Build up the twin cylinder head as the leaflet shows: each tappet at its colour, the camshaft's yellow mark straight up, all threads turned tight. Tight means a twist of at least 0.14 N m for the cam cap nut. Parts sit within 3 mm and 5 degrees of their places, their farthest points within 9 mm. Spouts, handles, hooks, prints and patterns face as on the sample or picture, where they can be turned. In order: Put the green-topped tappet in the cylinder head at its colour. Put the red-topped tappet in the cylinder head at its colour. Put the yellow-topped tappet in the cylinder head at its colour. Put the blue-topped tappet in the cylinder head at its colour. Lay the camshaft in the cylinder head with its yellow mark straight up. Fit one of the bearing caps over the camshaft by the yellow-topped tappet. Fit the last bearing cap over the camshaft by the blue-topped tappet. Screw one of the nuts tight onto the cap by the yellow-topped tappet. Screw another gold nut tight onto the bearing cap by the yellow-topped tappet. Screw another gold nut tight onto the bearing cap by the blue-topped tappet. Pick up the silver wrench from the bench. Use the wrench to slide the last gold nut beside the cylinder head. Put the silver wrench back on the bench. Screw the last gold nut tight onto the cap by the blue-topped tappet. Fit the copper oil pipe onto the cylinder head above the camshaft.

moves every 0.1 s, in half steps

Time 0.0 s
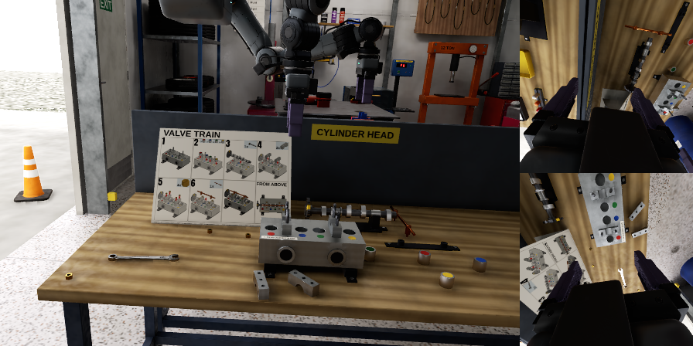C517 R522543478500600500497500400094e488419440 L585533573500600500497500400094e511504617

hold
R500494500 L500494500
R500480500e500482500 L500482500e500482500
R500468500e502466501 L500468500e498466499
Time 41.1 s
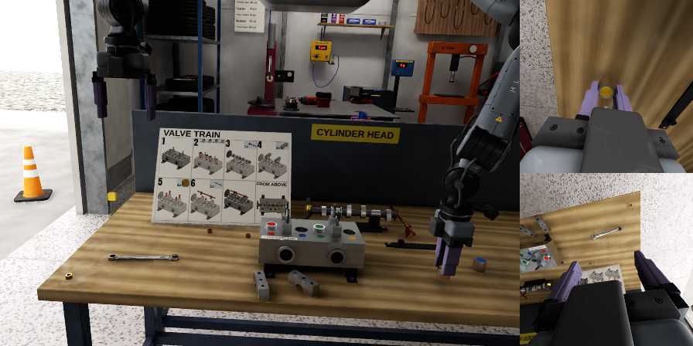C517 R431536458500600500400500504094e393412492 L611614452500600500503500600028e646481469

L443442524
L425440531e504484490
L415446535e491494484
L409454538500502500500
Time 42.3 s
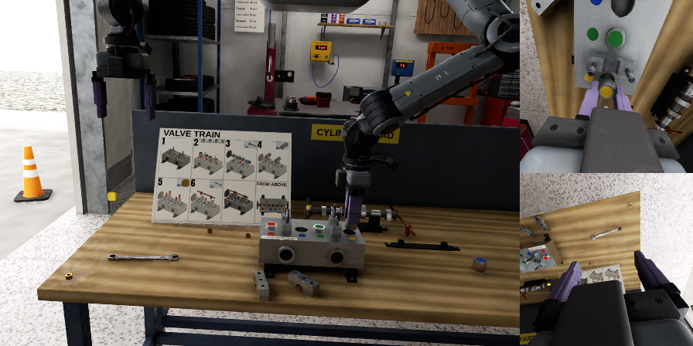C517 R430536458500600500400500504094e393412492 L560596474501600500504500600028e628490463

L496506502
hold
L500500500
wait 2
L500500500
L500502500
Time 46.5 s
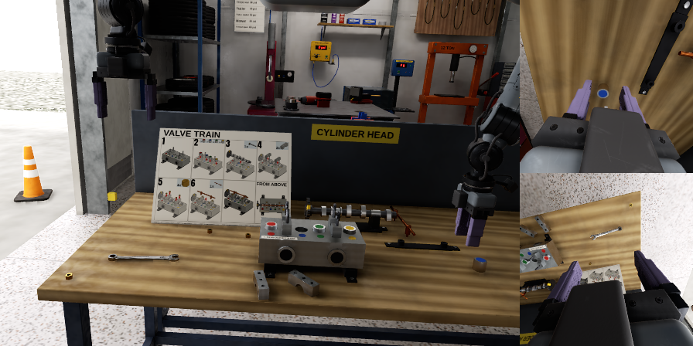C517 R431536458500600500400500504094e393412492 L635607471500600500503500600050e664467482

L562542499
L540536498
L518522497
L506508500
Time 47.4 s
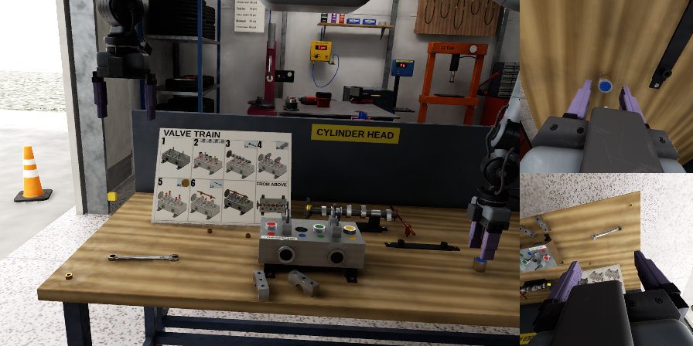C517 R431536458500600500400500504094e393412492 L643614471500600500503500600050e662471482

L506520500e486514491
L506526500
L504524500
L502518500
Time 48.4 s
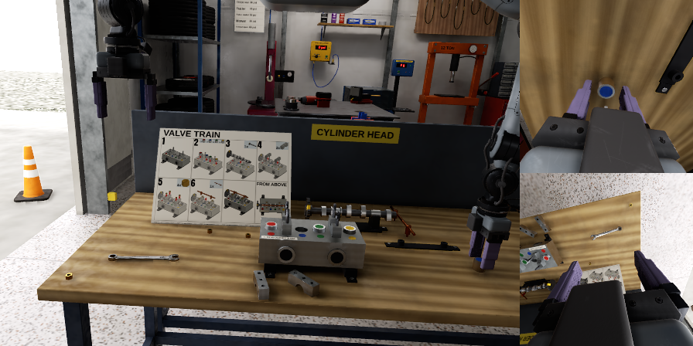C517 R431536458500600500400500504094e393412492 L644620471500600500503500600050e657476481

hold
L500500500500500500460
hold
L500498500
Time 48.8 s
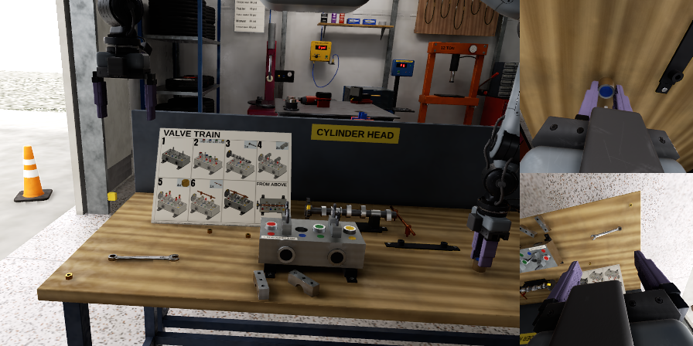C517 R431536458500600500400500504094e393412492 L644620471500600500503500600029e657476481

L498492500
L492484500
L478466501
L460450500
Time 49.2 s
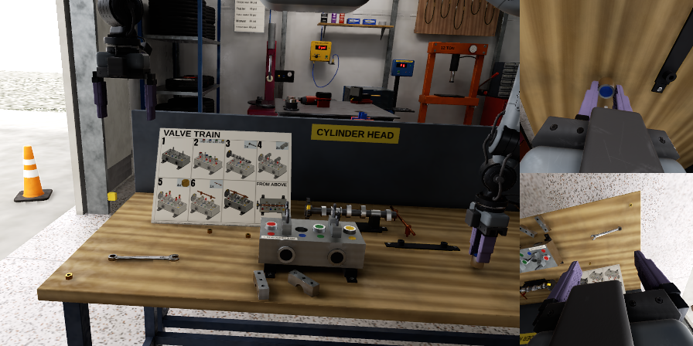C517 R431536458500600500400500504094e393412492 L641616471500600500503500600028e660473481

L438440501
L420438503
L410440504e506480488
L408444504e497488480
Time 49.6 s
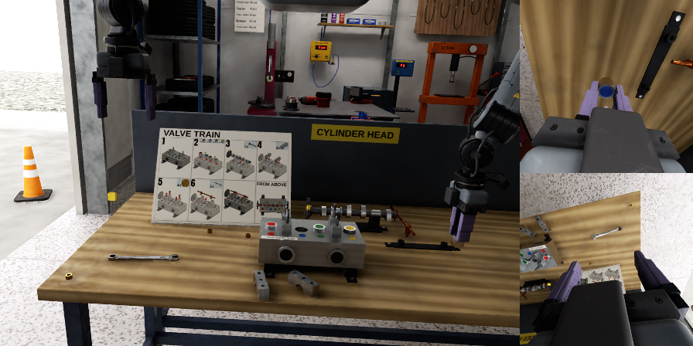C517 R431536458500600500400500504094e393412492 L625602472500600500503500600028e663467481

L404448502
L402450504
L400454504
L400458504
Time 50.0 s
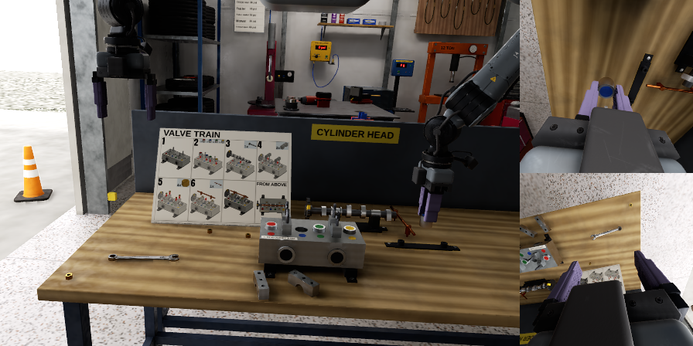C517 R431536458500600500400500504094e393412492 L604591473500600500503500600028e660468476

L398460502e452528454
L396464502e440532448
L394468502e430538451
L394470504e418542453
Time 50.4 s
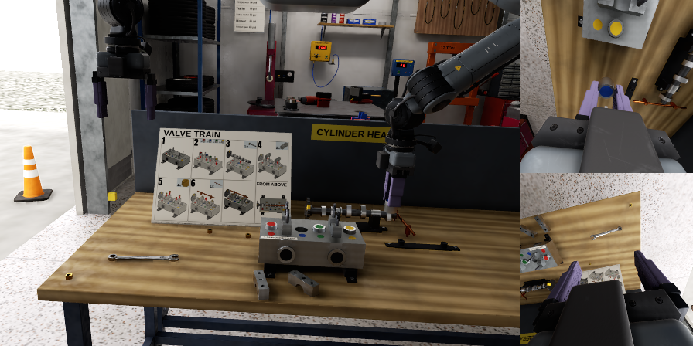C517 R431536458500600500400500504094e393412492 L583584473500600500503500600028e647475465

L392476504e408544456
L392482504e398544460
L392490506e393540466
L392500504
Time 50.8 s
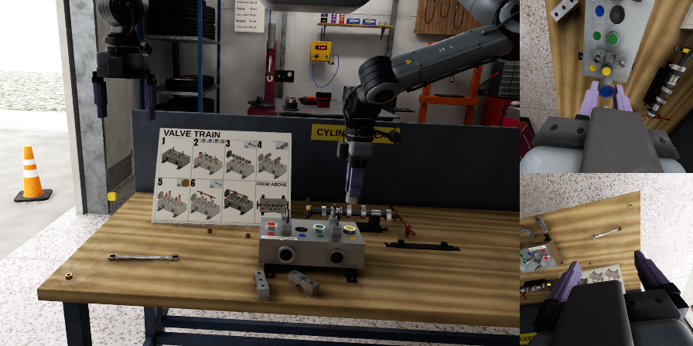C517 R431536458500600500400500504094e393412492 L557579474500600500503500600028e626484456

L396516504
L404532504
L420552503
L440564502
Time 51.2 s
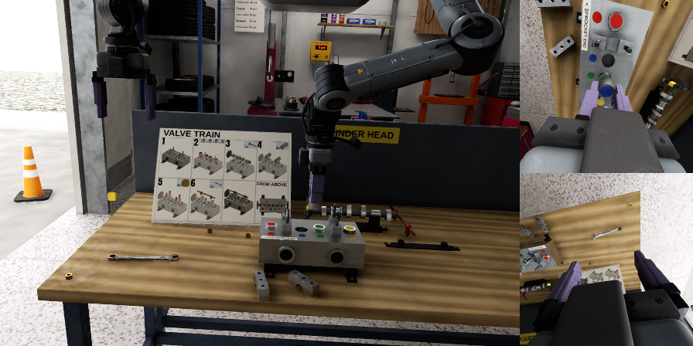C517 R431536458500600500400500504094e393412492 L537584475500600500503500600028e604492457

L466560501
L486548501
L498528498e488502502
L500510500
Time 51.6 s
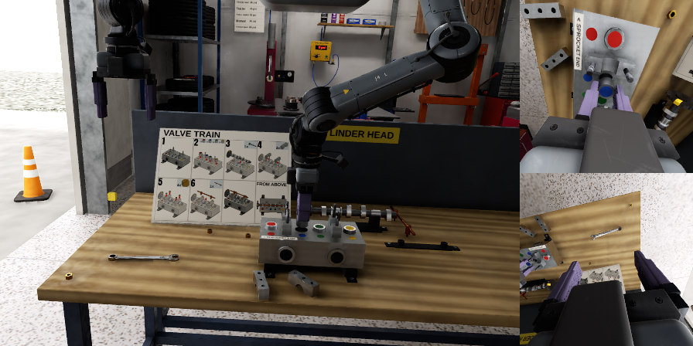C517 R431536458500600500400500504094e393412492 L530596475500600500503500600028e598495459

hold
hold
L500500500
hold
L500504498
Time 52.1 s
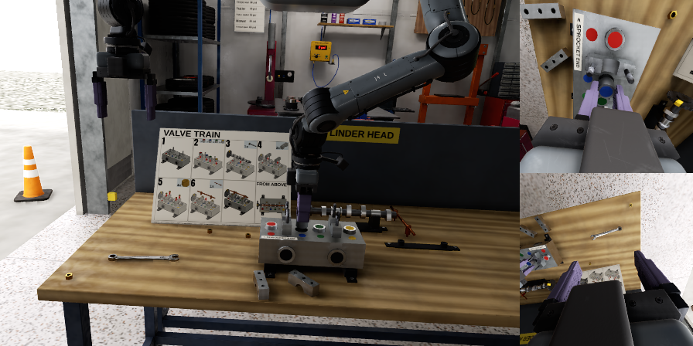C517 R431536458500600500400500504094e393412492 L530597475500600500503500600028e598495459

L500506498
L498512500
L500518500
L500522500
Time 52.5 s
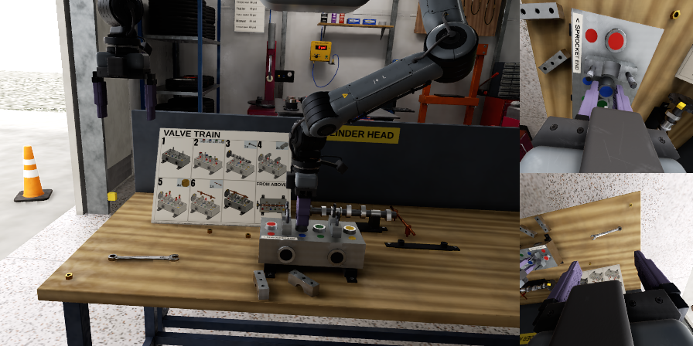C517 R431536458500600500400500504094e393412492 L530600475500600500503500600029e597496460

L500522500
L500516500
L500510500
hold
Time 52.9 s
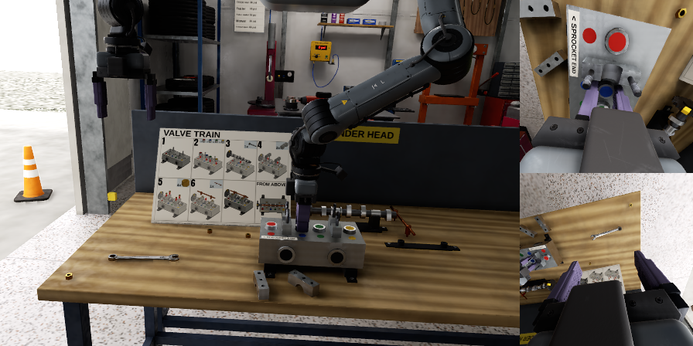C517 R431536458500600500400500504094e393412492 L530603475500600500503500600029e596497461

hold
L500502500500500498522
hold
hold
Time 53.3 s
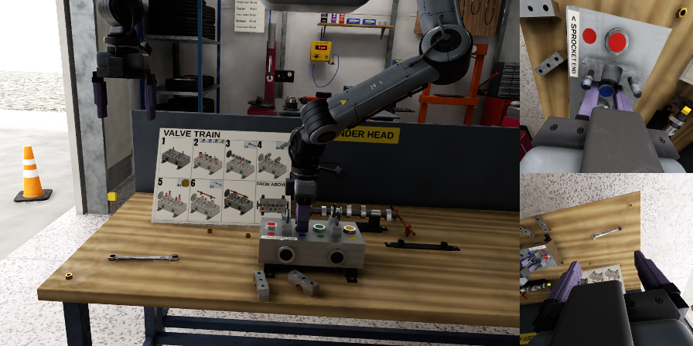C517 R431536458500600500400500504094e393412492 L530603475501600500503500600028e595497461

hold
hold
hold
L500498500
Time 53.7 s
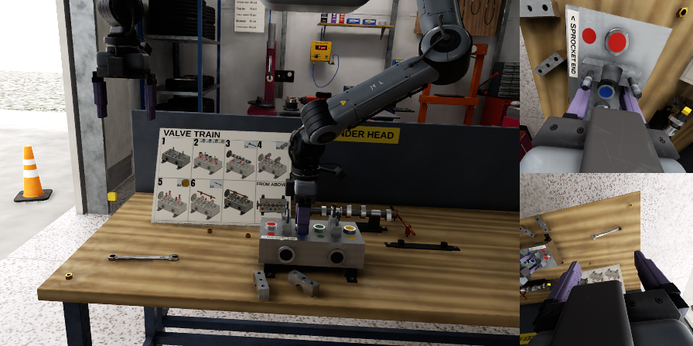C517 R431536458500600500400500504094e393412492 L530603475501600500503500600050e595497461

L500488500
L502476502
L508452510502500500500
L519432521506500500500
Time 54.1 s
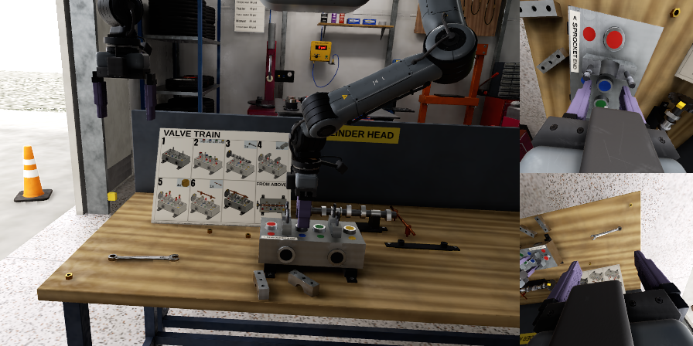C517 R431536458500600500400500504094e393412492 L531597476501600501503499600050e598496460

L532426537512500500500e539484486
L544434556516500499503e546488492
L557454574520500499500e554496506
L568476585522500499500e561502518
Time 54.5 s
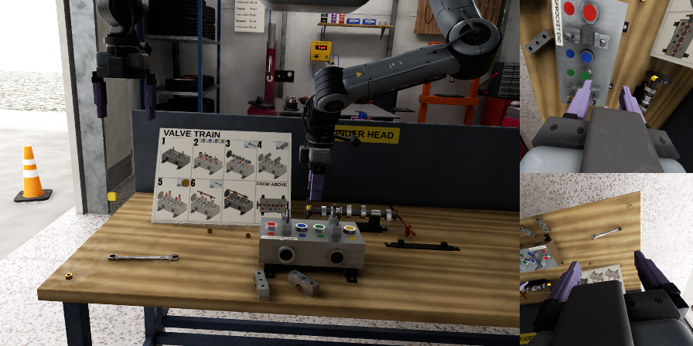C517 R431536458500600500400500504094e393412492 L538584485500600509503491599050e608494459

L570500589524500499500e561504528
L568516589526500499500
L568530587524500499500
L565542583522500499500
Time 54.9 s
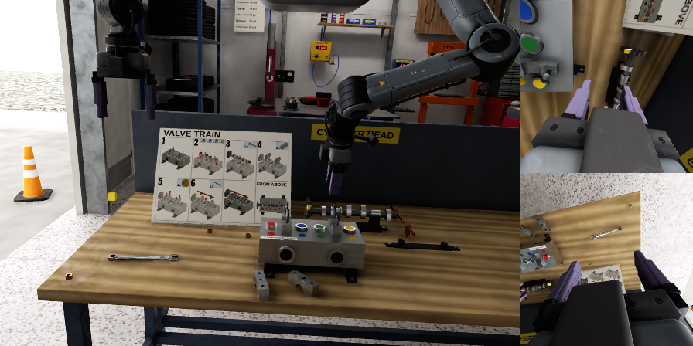C517 R431536458500600500400500504094e393412492 L555586507501596529503471596053e622495466

L561552578522500499500
L553558568518500499500
L542560552514500499500
L530556537510500500500
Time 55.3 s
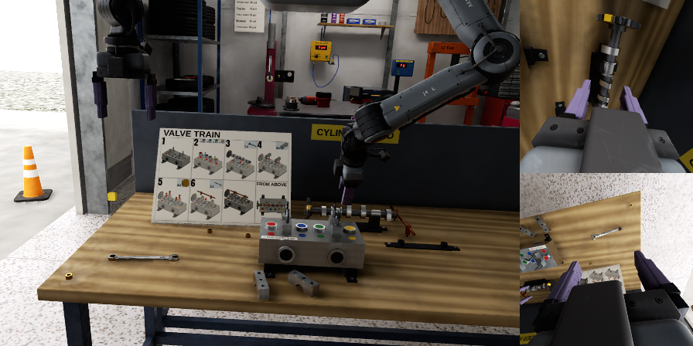C517 R431536458500600500400500504094e393412492 L567599522502591542503458591053e628498475

L517540517506500500500
L506522508e492504500
hold
L500502498
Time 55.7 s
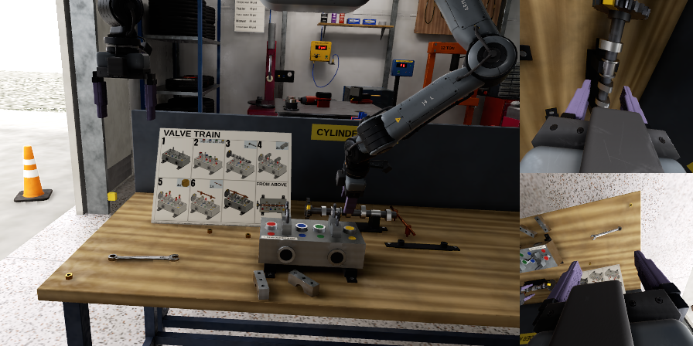C517 R431536458500600500400500504094e393412492 L569605525502589545503455589053e627499476

hold
hold
L498506504
L498512506
L500520512
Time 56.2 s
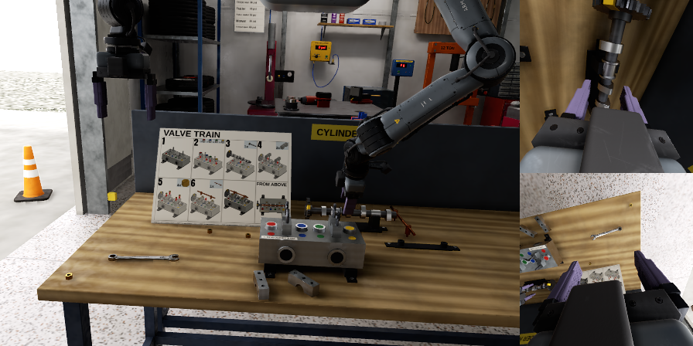C517 R431536458500600500400500504094e393412492 L569606525502589545503455589053e627500477

L503528514
L501530516
L499528514
L498520510
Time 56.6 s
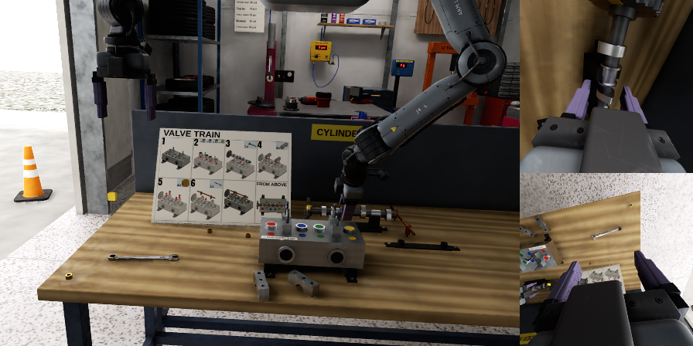C517 R431536458500600500400500504094e393412492 L569613529502589545503455589053e624502480

L500510506
hold
hold
hold
L500500500500498500460
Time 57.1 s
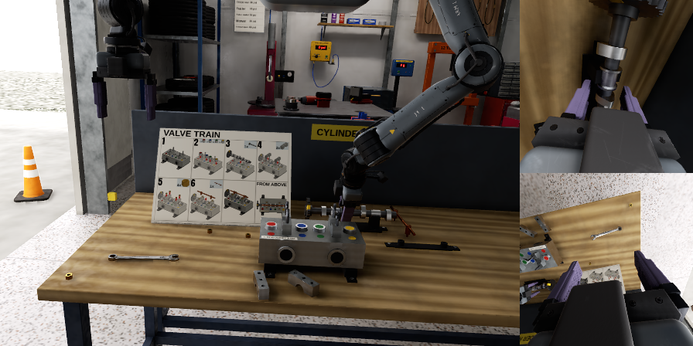C517 R431536458500600500400500504094e393412492 L569614529502589545503455589053e623503481

L500500500500500500460
L500500500500500500460
hold
hold
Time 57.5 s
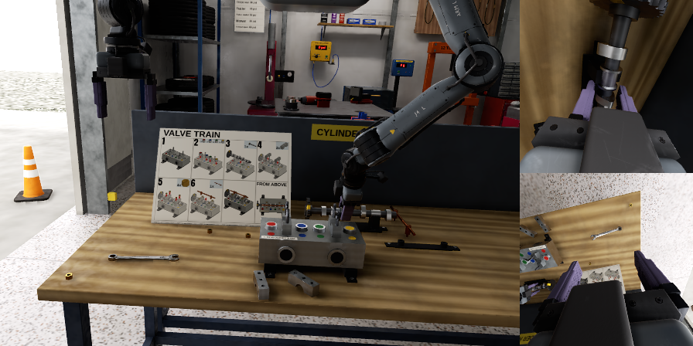C517 R431536458500600500400500504094e393412492 L569614529502589545503455589040e623503481

L500500500500500500460
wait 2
L500498500
L500490500
L498474496498500500500
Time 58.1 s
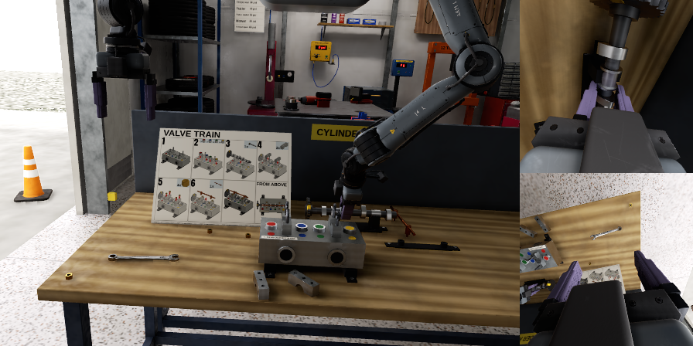C517 R430536458500600500400500504094e393412492 L569614529502590544502456590032e624503481

L492452490496500502500
L481436479490500502500
L470420463484500503500e513480473
L462422452480502503500e503482470
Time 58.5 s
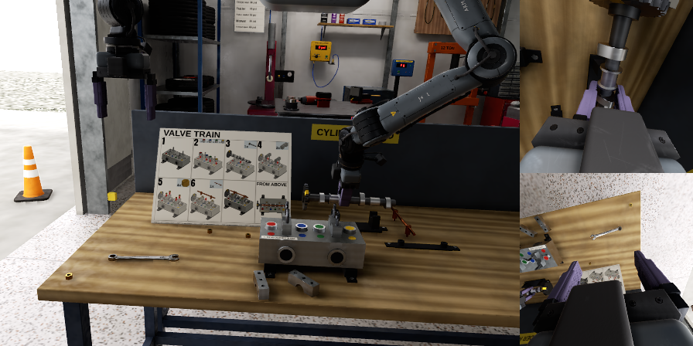C517 R431536458500600500400500504094e393412492 L565600523502594534502466594032e628499477

L456432442476502503500e489490472
L452438440472500503500e479494475
L447442438470500503500e471498477
L447446434468500503500e461502480
